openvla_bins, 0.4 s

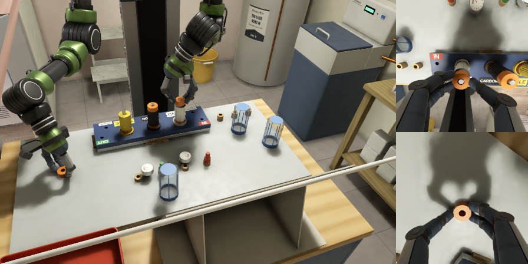R -393 108 893, -5 75 66, -81 -42 41, 26, tips 0 -23 146, 12 20 147, -12 19 147. L -60 -109 996, -2 75 66, -96 16 -21, 23, tips 0 20 145, 12 -21 146, -12 -20 146. Base. Camera 722, 5 -75 -66

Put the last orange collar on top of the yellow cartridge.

128 128 128 128 128 128 19 128 135 126 128 125 127 128 125 126 128 130 129 128 128 128 17 128 128 129 128 129 128 128 128 128 128 128 128
